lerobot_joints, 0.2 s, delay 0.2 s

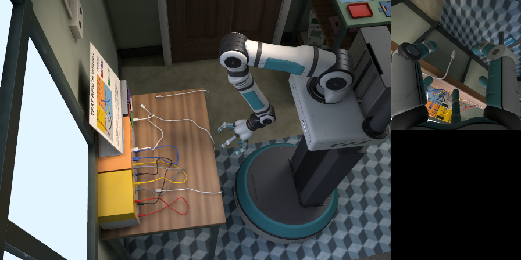R joints 14 77 133 -8 -64 -83, 382 -49 777, 56 -1 -83, 22 97 13, 115, tips 0 -69 147, 60 -19 146, 37 52 147, -37 51 147, -60 -20 147. Torso joints 848. Base. Camera 626 781 2360, -5 -49 -87, -99 11 0
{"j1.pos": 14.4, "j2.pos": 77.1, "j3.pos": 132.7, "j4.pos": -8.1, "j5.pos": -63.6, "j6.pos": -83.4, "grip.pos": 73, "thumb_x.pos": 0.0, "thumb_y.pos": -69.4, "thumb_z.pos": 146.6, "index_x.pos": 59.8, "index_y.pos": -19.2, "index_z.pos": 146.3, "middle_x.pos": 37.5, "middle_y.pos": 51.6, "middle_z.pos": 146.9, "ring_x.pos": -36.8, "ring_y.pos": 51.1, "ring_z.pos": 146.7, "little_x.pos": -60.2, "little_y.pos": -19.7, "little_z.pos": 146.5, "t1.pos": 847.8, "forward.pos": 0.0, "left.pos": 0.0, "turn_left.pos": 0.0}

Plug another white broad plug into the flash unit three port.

{"j1.pos": 20.0, "j2.pos": 87.8, "j3.pos": 123.7, "j4.pos": -14.8, "j5.pos": -73.4, "j6.pos": -83.3, "grip.pos": 53, "thumb_x.pos": 0.0, "thumb_y.pos": -55.6, "thumb_z.pos": 146.6, "index_x.pos": 42.4, "index_y.pos": -13.5, "index_z.pos": 146.3, "middle_x.pos": 26.6, "middle_y.pos": 36.4, "middle_z.pos": 146.9, "ring_x.pos": -25.8, "ring_y.pos": 35.3, "ring_z.pos": 146.7, "little_x.pos": -42.8, "little_y.pos": -13.7, "little_z.pos": 146.5, "t1.pos": 847.9, "forward.pos": -0.1, "left.pos": 0.1, "turn_left.pos": 0.0}
